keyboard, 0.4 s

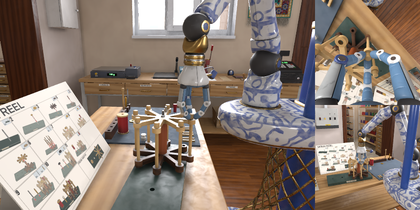R 103 214 634, -1 100 -2, 13 -1 -99, 11, tips 0 -13 146, 13 8 146, -10 6 146. Base. Camera 405, 0 28 96, 100 0 0

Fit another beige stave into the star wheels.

> z2 thumb 0 -8 3 index 11 6 5 middle -11 4 5
